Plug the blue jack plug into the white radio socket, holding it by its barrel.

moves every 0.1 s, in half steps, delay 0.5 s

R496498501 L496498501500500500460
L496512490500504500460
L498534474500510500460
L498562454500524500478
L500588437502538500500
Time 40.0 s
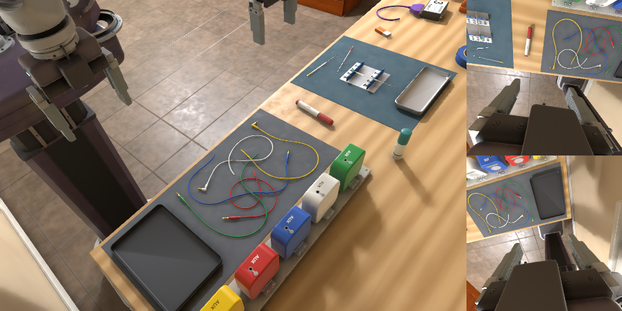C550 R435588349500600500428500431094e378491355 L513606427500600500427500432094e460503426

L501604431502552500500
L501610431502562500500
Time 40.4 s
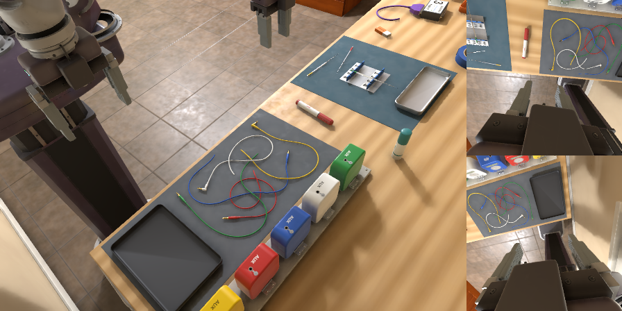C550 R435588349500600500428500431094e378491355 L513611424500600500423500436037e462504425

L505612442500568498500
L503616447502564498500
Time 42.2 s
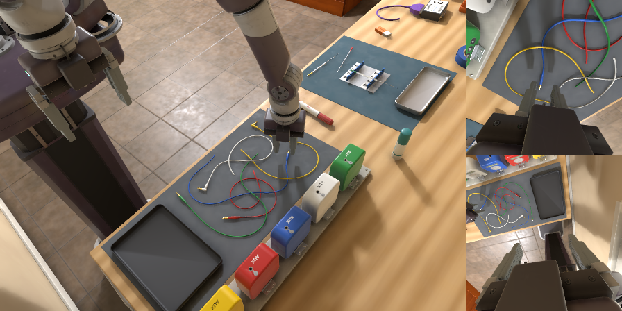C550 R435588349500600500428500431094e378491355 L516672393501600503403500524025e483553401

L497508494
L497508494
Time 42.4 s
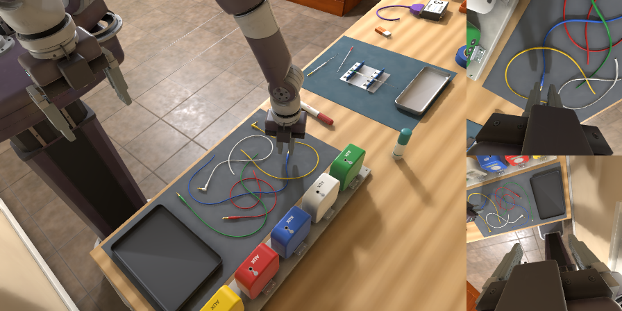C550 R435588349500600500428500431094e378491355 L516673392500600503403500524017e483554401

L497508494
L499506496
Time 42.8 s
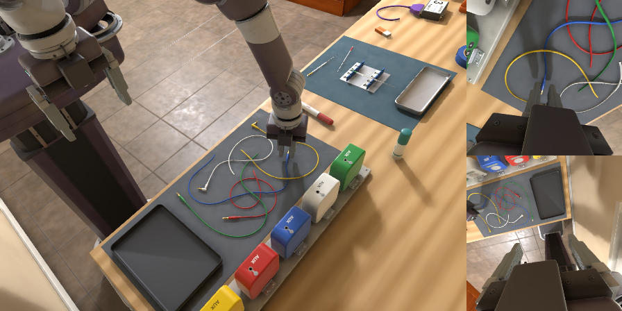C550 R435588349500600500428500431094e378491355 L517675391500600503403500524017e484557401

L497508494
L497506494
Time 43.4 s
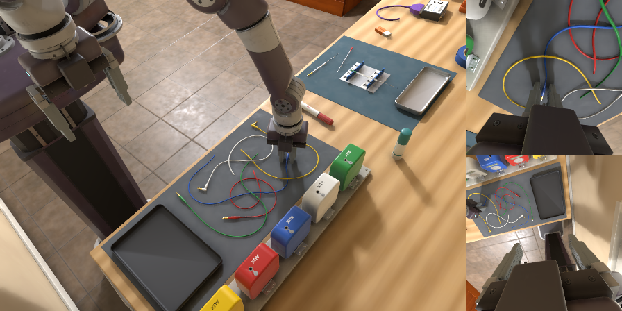C550 R435588349500600500428500431094e378491355 L517679390500600503403500524017e484560399

hold
hold
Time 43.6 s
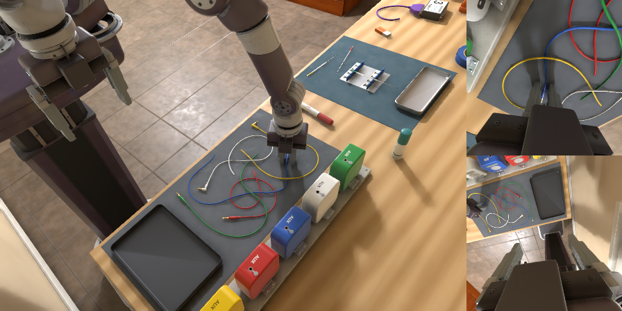C550 R435588349500600500428500431094e378491355 L517679389501600503403500524017e484561399

hold
hold
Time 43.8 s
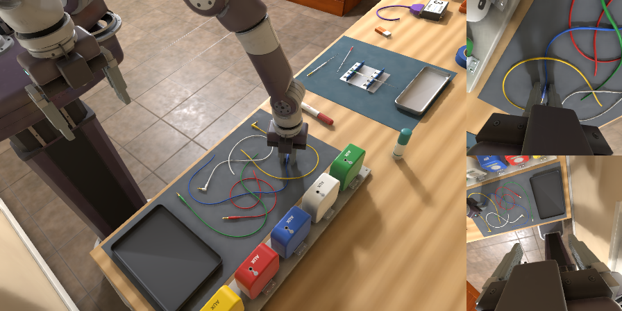C550 R435588349500600500428500431094e378491355 L517679389501600503403500524017e484562399

L496498501500500500483
hold
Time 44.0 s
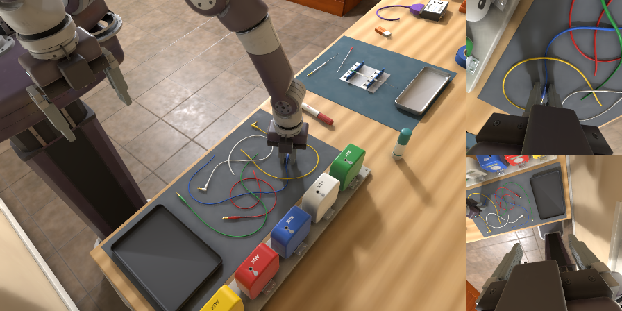C550 R435588349500600500428500431094e378491355 L517679389500600503403500524017e484561399

hold
hold
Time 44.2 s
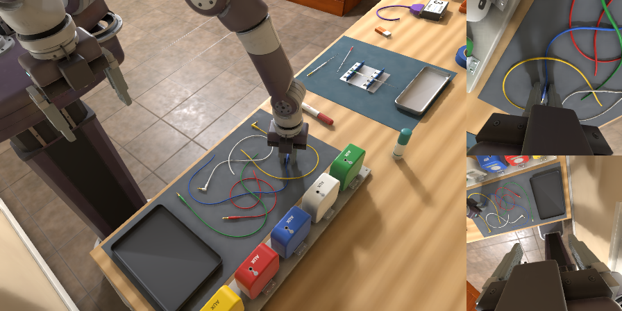C550 R435588349500600500428500431094e378491355 L517679389501600503403500524017e484561399

hold
hold
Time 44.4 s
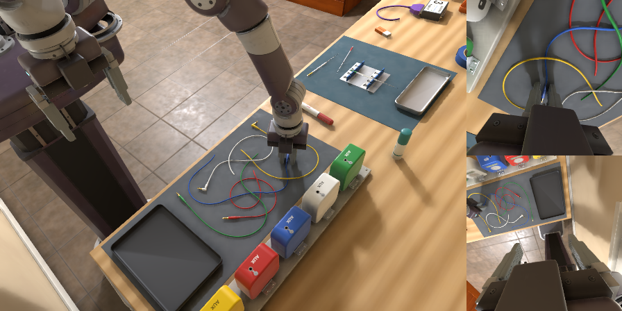C550 R435588349500600500428500431094e378491355 L517679389501600503403500524017e484561399

hold
hold
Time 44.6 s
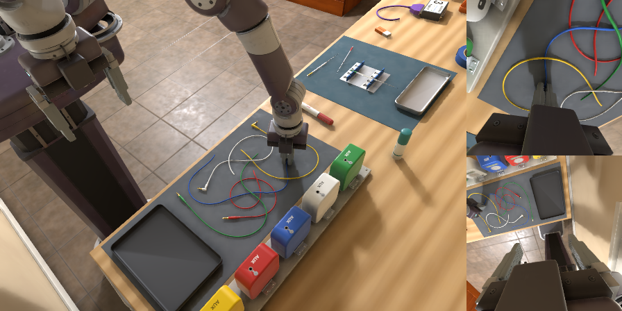C550 R435588349500600500428500431094e378491355 L517679389501600503403500524005e484561399

L496496501
L494496501
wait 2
L505484517500496498500
L511468533500490498500
L517446528500480500500
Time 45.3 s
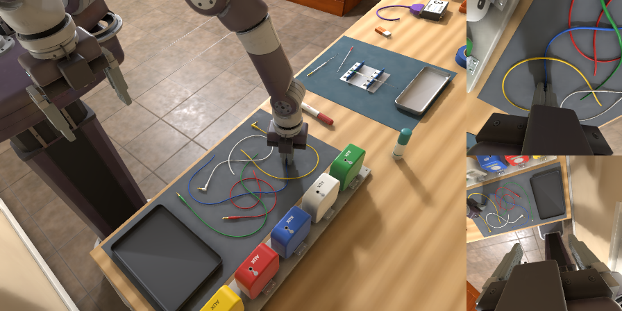C550 R435588349500600500428500431094e378491355 L516679389500600503403500524005e484561399

L521434515498468500500
L524444500496452501500
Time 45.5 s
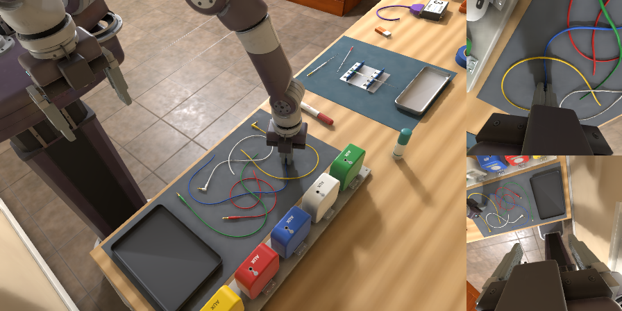C550 R435588349500600500428500431094e378491355 L516679389500600503403500524005e483561399

L523462490494440501500
L522474486492434499500
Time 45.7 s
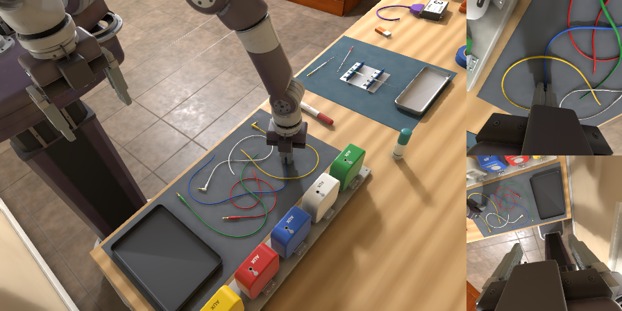C550 R435588349500600500428500431094e378491355 L517678391501600503403500523005e484560400

L520478489491434497500
L519478491491434495500
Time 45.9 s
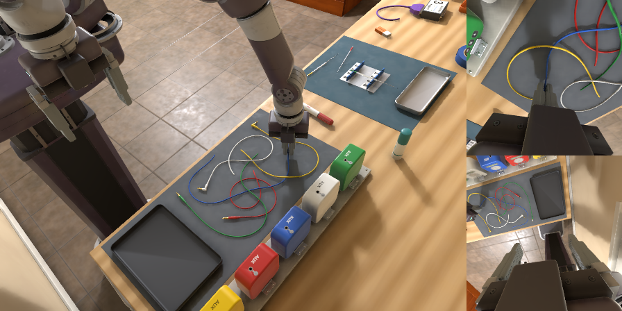C550 R435588349500600500428500431094e378491355 L519673394501600503401501516005e484555403

L519478493491434493500
L517478491490434491500
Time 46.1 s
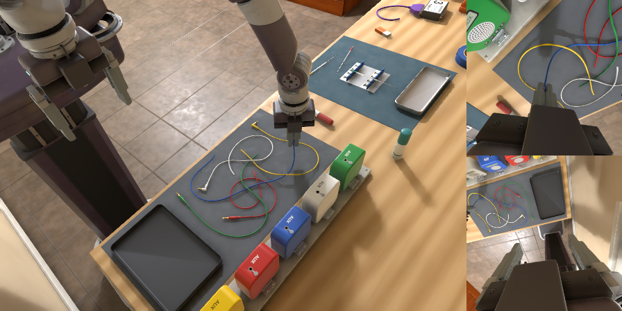C550 R435588349500600500428500431094e378491355 L522667394501600501400501499005e484551404

L513478490488434490500
L512474484488436488500
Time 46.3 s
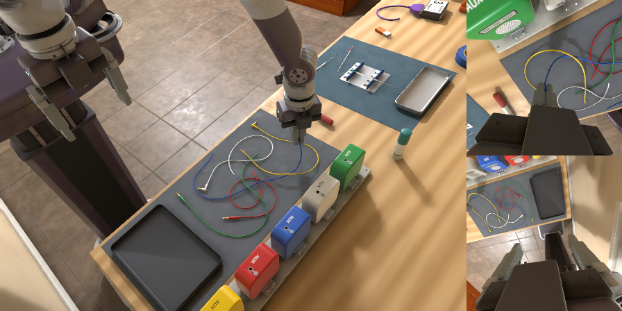C550 R435588349500600500428500431094e378491355 L524664393501600499403500474005e484550404

L511470478489440482500
L507464458485458468500
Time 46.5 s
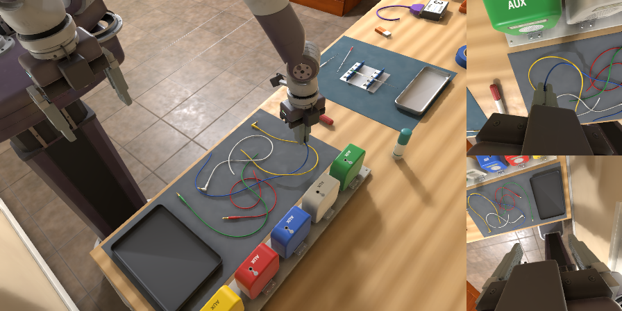C550 R435588349500600500428500431094e378491355 L527662392503600496413500451005e484548405

Re502500498 L505458442481478459500e457470475
Re502500502 L501466455486494462500e440498492
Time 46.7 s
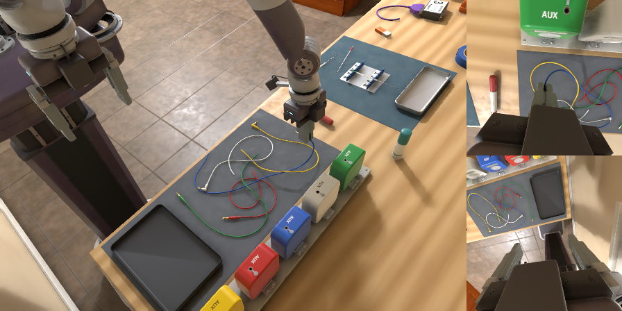C550 R435588349500600500428500431094e378491355 L529660391507600494428501431005e484547405

Re502500498 L496480476489502471500e440518506
L493488485490504479500e461514507
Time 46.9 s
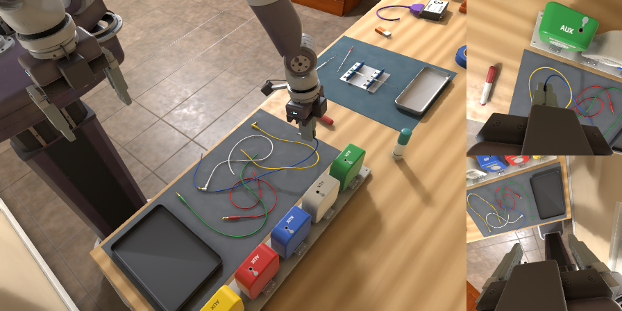C550 R435588349500600500428500431094e378491355 L530657389513599492447500415005e483544405

L493490485491504481500e482504499
Re500500500 L493490485490504479500e493498495
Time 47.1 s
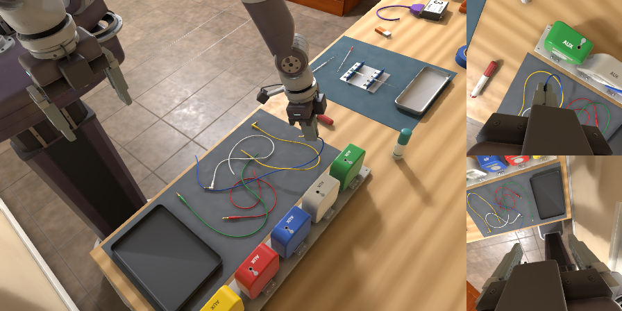C550 R435588349500600500428500431094e378491355 L532654385525596490462500407005e480540402

L493488485492504477500
L491482473486508466500
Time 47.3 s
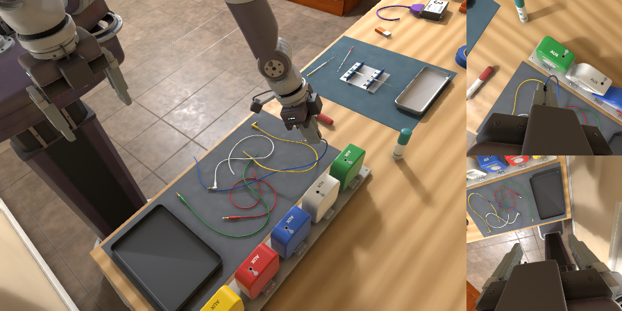C550 R435588349500600500428500431094e378491355 L532650380540591486465500406005e474539401

L489476459480514451500
L487476456473526450500
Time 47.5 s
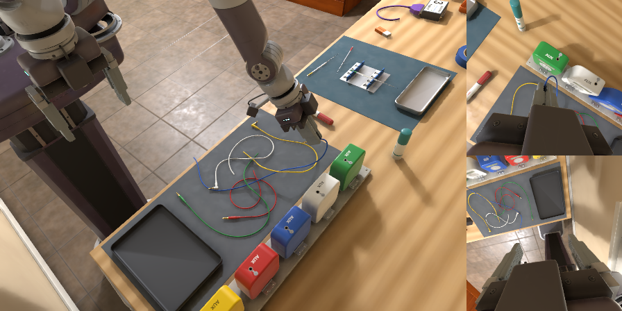C550 R435588349500600500428500431094e378491355 L532649378547587482464500407005e470540402

L487480456472538454500
L487486460471548460500
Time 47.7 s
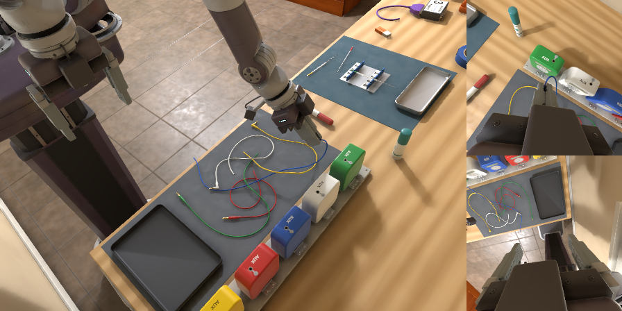C550 R435588349500600500428500431094e378491355 L532648377553582479463500407005e469540402

L488488463472554464500
L487490468471558470500
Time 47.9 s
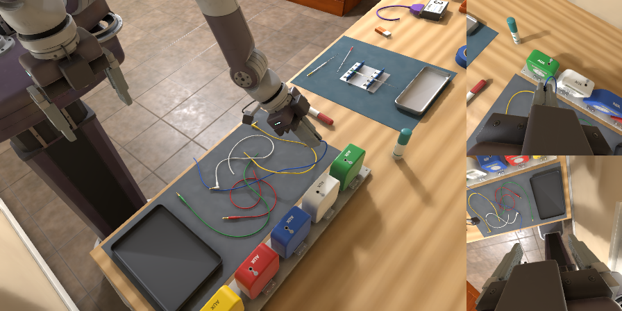C550 R435588349500600500428500431094e378491355 L531646374561574474461500408005e467541401

L487492472470558477500
L488494474470560481500
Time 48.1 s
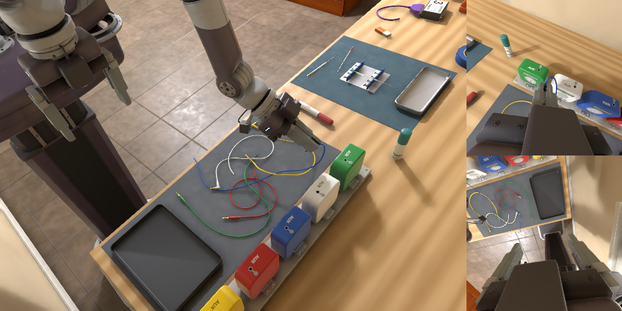C550 R435588349500600500428500431094e378491355 L530644369572559462453500412005e466545401

L490498473471560485500
L493502469478550491500
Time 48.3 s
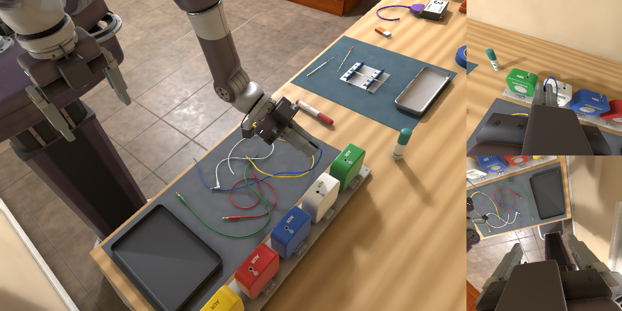C550 R435588349500600500428500431094e378491355 L529642364571543445439500421005e468551404

L496506466487536494500
L499506470493520497500
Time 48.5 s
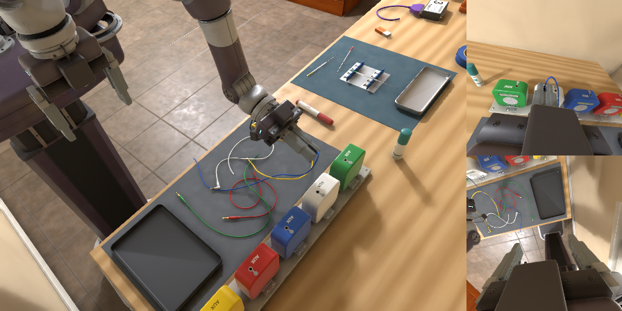C550 R435588349500600500428500431094e378491355 L528641361562529427424500435005e471559409

L500506478
L500504486502502500500
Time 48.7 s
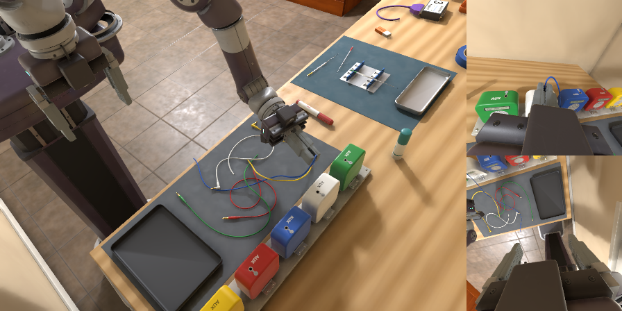C550 R435588349500600500428500431094e378491355 L527640357547516413412500453005e474567413

L499502494
L498502498
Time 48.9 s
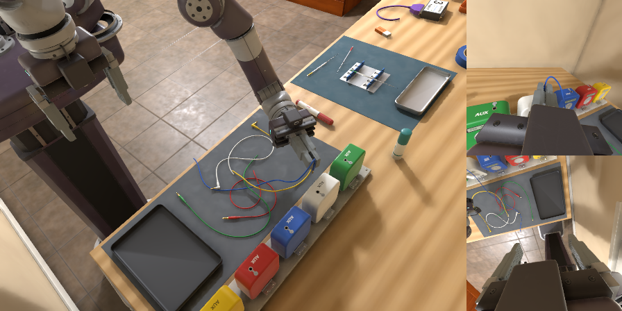C550 R435588349500600500428500431094e378491355 L527641354529506404404500471005e477577415

hold
hold
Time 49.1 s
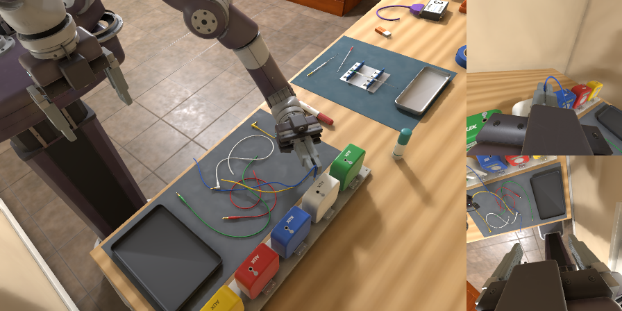C550 R435588349500600500428500431094e378491355 L527642350520503402402500480005e478582414

hold
hold
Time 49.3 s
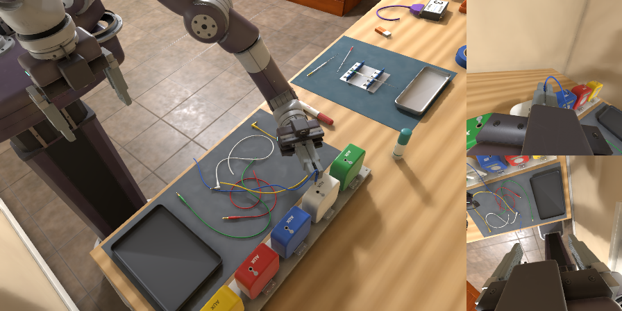C550 R435588349500600500428500431094e378491355 L527642349520503402402500480005e478583413

hold
L500498498
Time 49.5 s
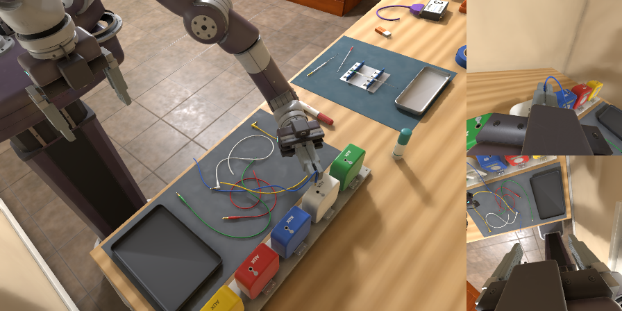C550 R435588349500600500428500431094e378491355 L527643348519504402402500481005e478583413

L501500496
L501502494
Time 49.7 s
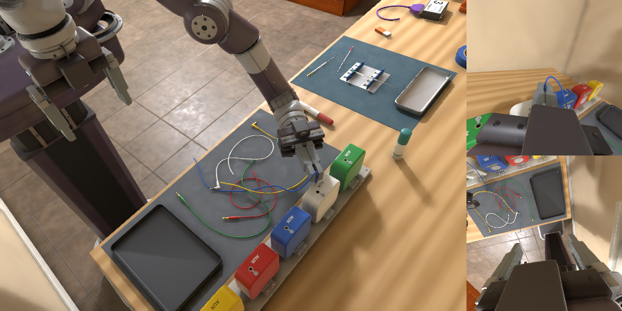C550 R435588349500600500428500431094e378491355 L527643348519504402402500481005e478583413

L501504492
L501506494
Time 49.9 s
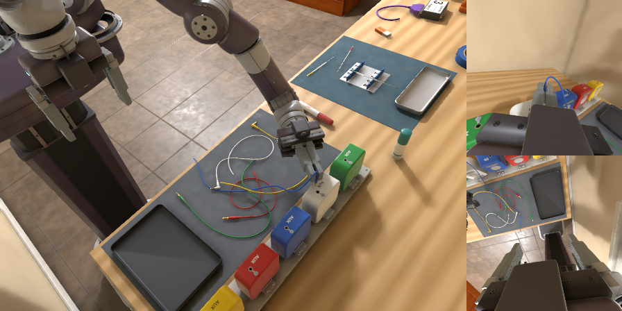C550 R435588349500600500428500431094e378491355 L527643348520504402402500480005e478583413

L501506496
L498508498
